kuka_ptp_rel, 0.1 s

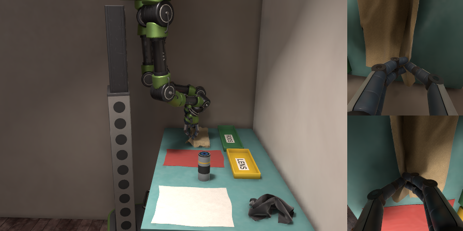R joints -34 -2 79 27 -102 49, 317 -6 841, 6 -1 -100, 97 -25 6, 0, tips 0 -8 146, 12 2 147, -12 4 147. L joints -10 -5 85 -3 -115 -5, 364 178 852, 8 -2 -100, -96 25 -9, 0, tips 0 8 144, 12 -3 146, -12 -3 146. Torso joints 812. Base. Camera -136 -1674 1491, 19 94 -28, 98 -20 -1

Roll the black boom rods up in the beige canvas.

R: PTP_REL {A1 0.37, A2 0.25, A3 -0.17, A4 -0.14, A5 -0.24, A6 -0.30}
L: PTP_REL {A1 -0.12, A2 0.57, A3 -0.56, A4 0.10, A5 0.16, A6 0.14}
